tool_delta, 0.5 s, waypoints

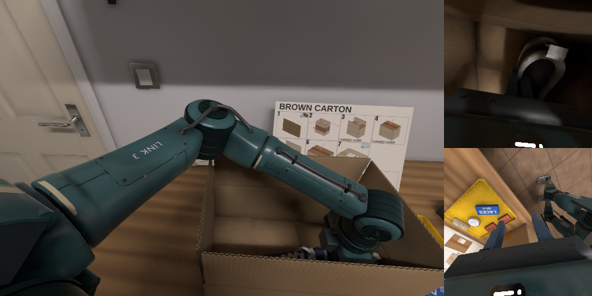R 468 370 42, -18 98 10, -46 1 -89, 55. L 245 482 213, 2 99 14, -9 14 -99, 5. Base. Head 27 38. Camera 552, 0 62 79, 100 0 0

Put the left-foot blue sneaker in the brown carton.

R500500500 L500500500500500500521 B500500500
